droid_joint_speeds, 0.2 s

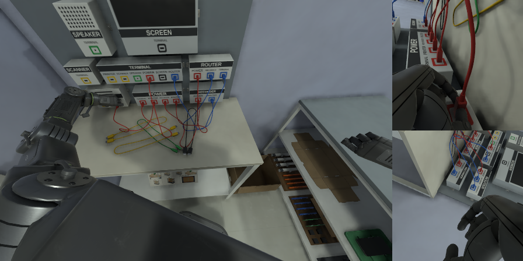R joints -18 66 25 118 100 -39 -103, 500 -361 1073, 90 -8 -42, 9 100 0, 13, tips 15 22 90, 15 57 91, 6 36 62, -8 34 55, -18 33 50. L joints 30 64 -14 38 113 -66 -133, 503 643 913, 58 28 -76, -43 90 0, 2, tips 16 -28 90, 16 -48 92, 6 -38 52, -8 -36 47, -18 -35 43. Torso joints 749. Base. Head 21 52. Camera 119 25 1413, 58 22 -79, 35 -94 0

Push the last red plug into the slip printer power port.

[0.00, 0.00, 0.00, -0.01, 0.01, 0.00, -0.01, 0.84, 0.000, 0.000, 0.000, 0.000, 0.000, 0.000, 0.000, 0.000, 0.000, 0.000, 0.000, 0.000, 0.000, 0.000, 0.000, -0.19, 0.01, 0.12, 0.14, 0.09, 0.15, -0.04, 1.00, 0.000, 0.000, 0.000, 0.000, 0.000, 0.000, 0.000, 0.000, 0.000, 0.000, 0.000, 0.000, 0.000, 0.000, 0.000, 0.000, 0.000, 0.000, 0.00, 0.00, 0.00]
